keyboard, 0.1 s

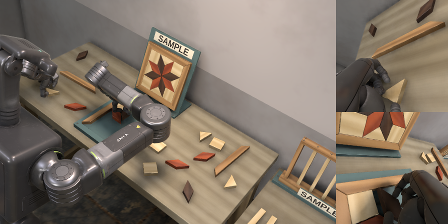R -59 1036 1119, 0 100 2, 99 0 10, 17, tips 18 24 107, 18 68 108, 6 45 63, -10 43 56, -22 42 51. L -379 1059 1239, 0 100 0, -29 0 -96, 25, tips 17 -19 106, 17 -75 107, 6 -44 74, -10 -40 66, -22 -39 59. Base. Camera 1074, 7 67 74, 99 -10 0

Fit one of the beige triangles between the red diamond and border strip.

R> f3 x15 L> f2
